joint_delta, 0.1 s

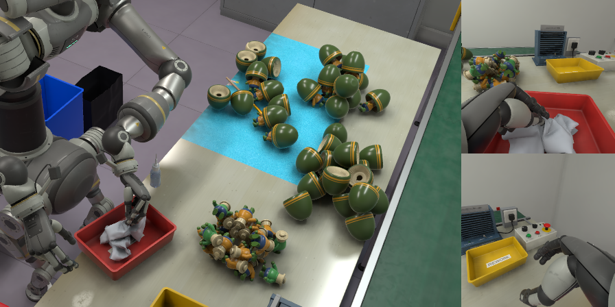R joints 144 100 -108 109 -118 51 -96, 639 -520 958, 47 33 -82, 58 -81 0, 50, tips 13 8 104, 20 70 106, 5 71 105, -8 33 55, -18 33 50. L joints 99 -4 -93 89 17 -64 127, 624 -286 818, 7 -67 -74, -100 -9 -1, 0, tips 10 -40 104, 21 -42 106, 4 -46 107, -9 -37 47, -18 -36 42. Torso joints 123. Camera 1159 -1114 1959, -25 70 -67, 90 43 11

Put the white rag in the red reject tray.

R500500500500500500500501t500501500i500499500m500500500r500500500l500500499 Lt503501498i500495500m502497497r500502502l501501502
